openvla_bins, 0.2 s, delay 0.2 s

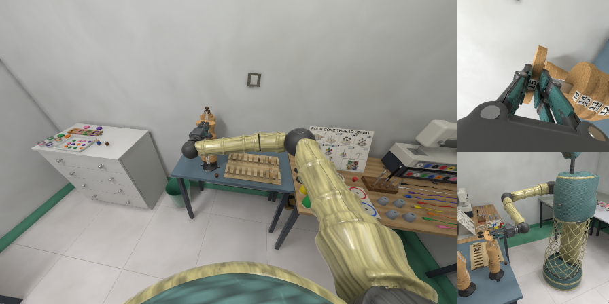R -141 -156 908, 17 -63 75, 0 77 64, 15. Base. Head -10 40. Camera 824, 0 -77 -64

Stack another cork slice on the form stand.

128 131 131 128 128 128 0 128 128 128 128 128
